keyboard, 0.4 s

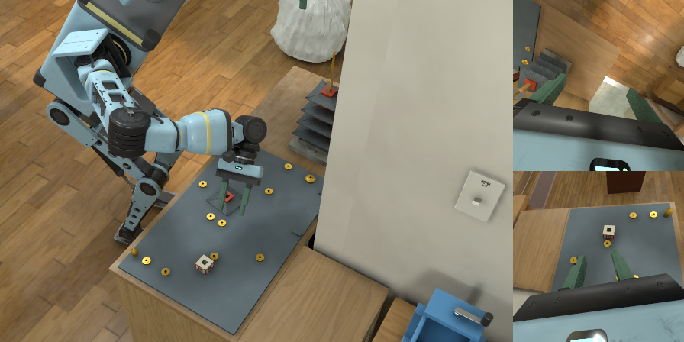R -38 1256 970, -21 68 -70, -96 0 28, 45. L 172 1013 1580, 0 100 0, 29 0 96, 110. Base. Camera 2143, 2 75 66, 100 -2 0

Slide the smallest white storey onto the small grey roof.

R> a51 f34 s79 e16
